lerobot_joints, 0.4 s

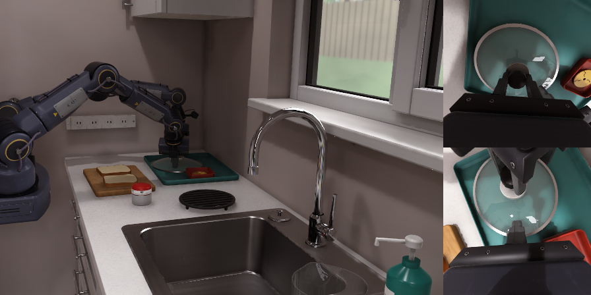R joints -24 65 -20 62 32 45 -73, 644 44 31, 19 46 -86, 92 -39 0, 0. L joints -4 71 21 33 -39 84 -150, 676 125 61, 0 0 -100, 22 -98 0, 36. Torso joints 567. Base. Camera 99 -1709 521, 38 90 -22, 92 -38 3
{"right_j1.pos": -24.1, "right_j2.pos": 65.2, "right_j3.pos": -19.7, "right_j4.pos": 62.0, "right_j5.pos": 32.3, "right_j6.pos": 44.7, "right_j7.pos": -72.9, "right_grip.pos": 0, "left_j1.pos": -3.6, "left_j2.pos": 71.0, "left_j3.pos": 20.7, "left_j4.pos": 32.6, "left_j5.pos": -39.4, "left_j6.pos": 84.0, "left_j7.pos": -149.7, "left_grip.pos": 33, "t1.pos": 566.8, "forward.pos": 0.0, "left.pos": 0.0, "turn_left.pos": 0.0}

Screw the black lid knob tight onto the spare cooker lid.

{"right_j1.pos": -24.0, "right_j2.pos": 65.6, "right_j3.pos": -19.8, "right_j4.pos": 61.9, "right_j5.pos": 32.2, "right_j6.pos": 44.7, "right_j7.pos": -72.8, "right_grip.pos": 0, "left_j1.pos": -3.6, "left_j2.pos": 71.2, "left_j3.pos": 20.9, "left_j4.pos": 32.4, "left_j5.pos": -39.6, "left_j6.pos": 84.1, "left_j7.pos": -151.9, "left_grip.pos": 42, "t1.pos": 566.4, "forward.pos": 0.2, "left.pos": 0.1, "turn_left.pos": 0.0}
